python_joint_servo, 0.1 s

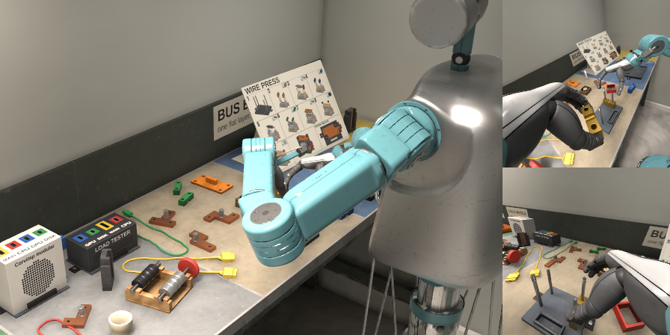R joints 9 17 -30 113 23 -55 43, 430 -29 120, 3 60 -80, 100 5 8, 77, tips 15 1 124, 24 92 125, 7 93 126. L joints 32 67 -40 130 76 -53 29, 354 170 227, -22 -38 -90, -87 50 0, 54, tips 15 -12 124, 24 -81 126, 6 -82 126. Torso joints 431. Base. Camera -477 1339 1002, 56 -70 -44, -78 -62 1
right.servo_j([0.158, 0.292, -0.516, 1.969, 0.396, -0.967, 0.754])
right.gripper.move(0.077)
right.move_thumb(0.015, 0.001, 0.124)
right.move_index(0.024, 0.092, 0.125)
right.move_middle(0.007, 0.093, 0.126)
left.servo_j([0.562, 1.173, -0.700, 2.276, 1.330, -0.919, 0.514])
left.gripper.move(0.054)
left.move_thumb(0.015, -0.012, 0.124)
left.move_index(0.024, -0.081, 0.126)
left.move_middle(0.006, -0.082, 0.126)
torso.move(0.431)
base.move(0.000, 0.000, 0.000)

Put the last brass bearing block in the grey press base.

right.servo_j([0.159, 0.301, -0.508, 1.995, 0.417, -0.972, 0.755])
right.gripper.move(0.076)
right.move_index(0.024, 0.093, 0.125)
right.move_middle(0.007, 0.092, 0.126)
left.servo_j([0.564, 1.174, -0.699, 2.277, 1.332, -0.921, 0.515])
left.gripper.move(0.040)
left.move_thumb(0.018, -0.040, 0.119)
left.move_index(0.023, -0.067, 0.124)
left.move_middle(0.006, -0.069, 0.123)
